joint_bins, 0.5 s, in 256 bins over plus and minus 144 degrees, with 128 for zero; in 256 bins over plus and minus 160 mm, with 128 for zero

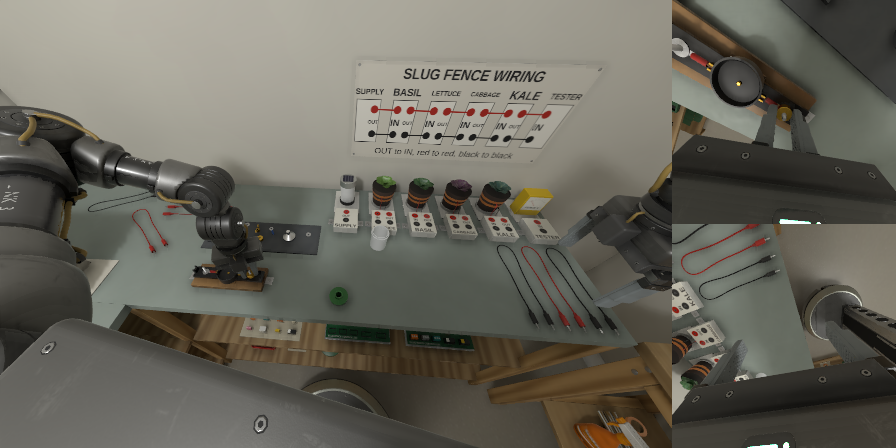R joints 137 49 -126 123 -75 25 -116, 428 -354 271, 0 0 -100, -100 -7 0, 110. L joints 99 52 -123 130 -66 -12 15, 376 336 48, 0 0 -100, 51 -86 0, 20. Torso joints 771. Base. Camera 126 19 615, 64 16 -75, 24 -97 0

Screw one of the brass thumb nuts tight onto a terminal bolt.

128 128 128 128 128 128 128 255 128 128 128 128 128 128 123 0 128 128 128 128
